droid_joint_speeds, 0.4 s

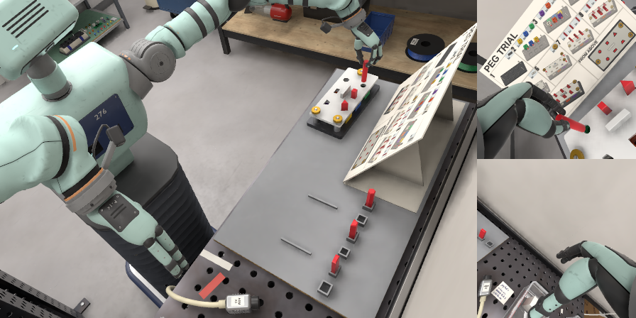R joints 131 60 -90 94 -113 93 -146, 525 -110 402, 0 0 -100, 100 0 0, 81, tips 13 -10 103, 18 89 104, 3 89 105. L joints 20 99 -25 62 138 -59 -16, 444 675 154, 0 -1 -100, -100 -3 0, 9, tips 13 -28 105, 18 -49 106, 4 -50 105. Torso joints 255. Base. Camera 823 -149 866, -51 38 -78, 75 64 -18

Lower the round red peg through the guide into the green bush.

[0.00, 0.00, 0.00, 0.00, 0.00, 0.00, 0.00, 0.00, 0.000, 0.000, 0.000, 0.000, 0.000, 0.000, 0.000, 0.000, 0.000, -0.02, -0.03, 0.00, -0.01, -0.01, 0.03, -0.03, 1.00, 0.000, 0.000, 0.000, 0.000, 0.000, 0.000, 0.000, 0.000, 0.000, 0.000, 0.000, 0.000, 0.000]
